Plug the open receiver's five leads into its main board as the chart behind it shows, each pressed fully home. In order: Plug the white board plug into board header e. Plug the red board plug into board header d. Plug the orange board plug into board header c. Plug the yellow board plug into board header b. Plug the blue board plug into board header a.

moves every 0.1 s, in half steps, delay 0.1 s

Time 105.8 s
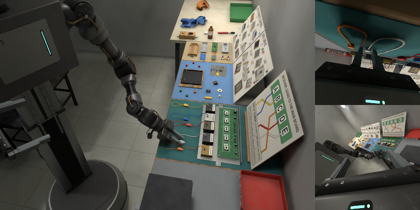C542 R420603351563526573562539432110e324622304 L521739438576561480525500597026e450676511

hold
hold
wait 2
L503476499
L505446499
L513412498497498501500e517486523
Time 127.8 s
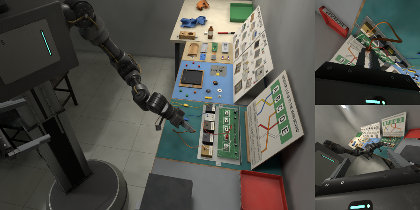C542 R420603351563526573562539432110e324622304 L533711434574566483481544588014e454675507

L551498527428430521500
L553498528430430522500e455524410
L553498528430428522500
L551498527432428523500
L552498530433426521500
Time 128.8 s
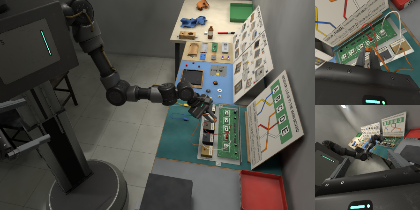C542 R420603351563526573562539432110e324622304 L560711447564575486436542435014e447677464

L563518531443426518500
L567534531452436516500
L559552526468458512500
L541564517485480505500
L523560508496494502500
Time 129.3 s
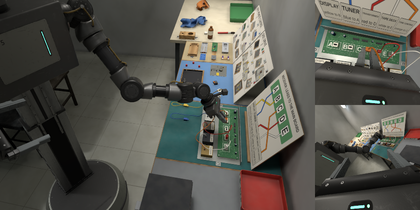C542 R420603351563526573562539432110e324622304 L576722454560579487479500402014e467663455

L512548502
L504528500
L502516501
hold
hold
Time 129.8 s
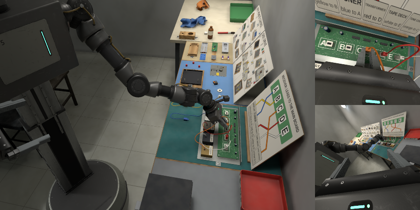C542 R420603351563526573562539432110e324622304 L578729454560579487479500402014e471661458

hold
L498506499
L498512499
L499514502
L499512502
L500510500
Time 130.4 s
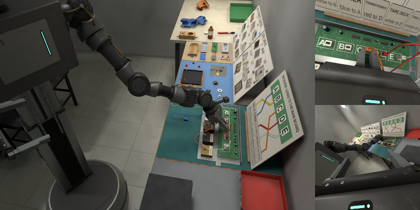C542 R420603351563526573562539432110e324622304 L578731454560579487479500402014e472661459

L500510500
L500508500
L500510500
L500514500
L500516500
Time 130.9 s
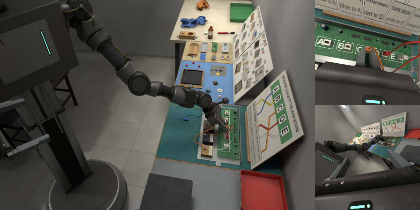C542 R419603351563526573562539432110e324622304 L578732454561579487479500402014e472661460

L500518500
L502520501
L502520501
L502522501
L500518500
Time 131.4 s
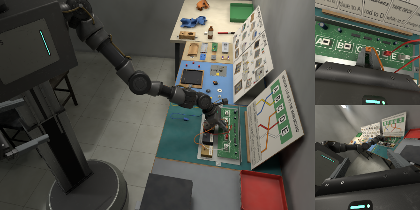C542 R419603351563526573562539432110e324622304 L578734454561578487479500402014e473661461

hold
L500512500
L500506500
L500502500
L500498500
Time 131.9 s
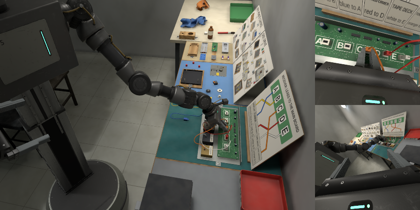C542 R420603351563526573562539432110e324622304 L578734454561578487479500402014e473661460

hold
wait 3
L500496500
hold
hold
hold
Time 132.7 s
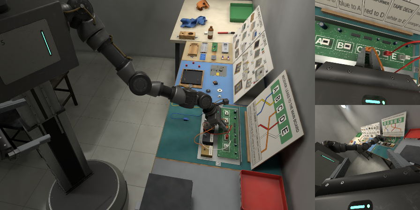C542 R420603351563526573562539432110e324622304 L578734454560579487479500402014e473661460

L500496500501500498513
hold
hold
hold
L497498501
L486482504
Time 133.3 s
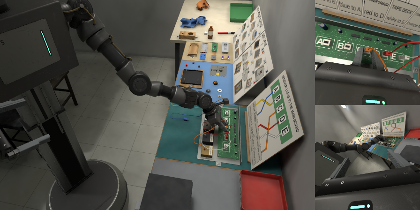C542 R420603351563526573562539432110e324622304 L578733454560579487479501402027e473661460

L471462506e454522467
L456432509
L445412515501502498500
L437412531512518495500
L434432547528536491500
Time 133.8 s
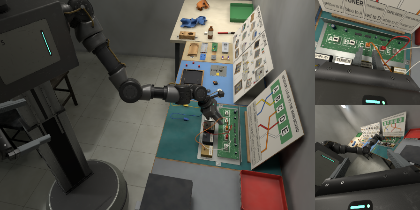C542 R420603351563526573562539432110e325622304 L570720456561578487478501402027e461667453

L442460557545556486500
L455486555557572482500
L464500551562578480500e452536565
L467504546565580479500e455530567
L468502544566578478500e460526574
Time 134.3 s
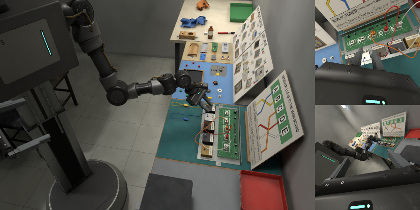C542 R420603351563526573562539432110e325622304 L556711469564576486438540433027e444678466

L468502544566576478500e460522586
L470502545567576479500e463516597
L471504543567574479500e465510606
L470504545568574477500e463504617
L468504544568572477500e463496622
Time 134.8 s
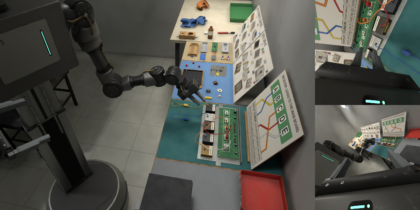C542 R420603351563526573562539432110e324622304 L548711480569571485431570517027e435683489

L469502542569570475500e465484623
L469504542571570476500e467476619
L468508544573568477500e468468613
L468514544571566476500e468464604
L466524547568564477500e465462593
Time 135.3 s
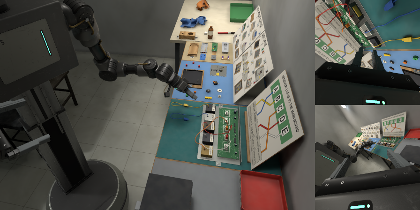C542 R420603351563526573562539432110e324622304 L540712491574566484479545587027e426679520

L465538549563556478500
L464552546543538485500
L468562539523520492500
L479558529
L487548518503500499500
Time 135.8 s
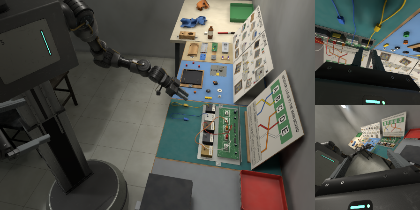C542 R420603351563526573562539432110e324622304 L532723503576562481523501597027e418672536

L492530509
L495514504
hold
hold
L500500500
